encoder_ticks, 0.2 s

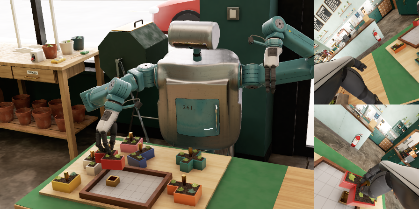R joints 92 41 -59 96 47 -100 65, 625 -265 174, 2 1 -100, 91 -41 1, 6, tips 15 36 124, 25 56 126, 6 59 125. L joints 136 71 -66 125 101 -108 56, 383 299 344, 1 0 -100, -100 -1 -1, 96, tips 15 12 123, 21 -106 124, 4 -106 125. Torso joints 210. Base. Camera 1916 227 861, -91 -21 -36, -21 98 -6
3093,2516,1376,3140,2588,908,2783,6,15,36,124,25,56,126,6,59,125,3598,2853,1296,3473,3196,825,2689,96,15,12,123,21,-106,124,4,-106,125,210,0,0,2048

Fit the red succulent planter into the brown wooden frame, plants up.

3131,2399,1330,2972,2522,908,2832,0,19,55,117,22,47,122,6,51,121,3598,2853,1296,3473,3197,825,2690,96,15,12,123,21,-106,124,4,-106,125,210,0,0,2048
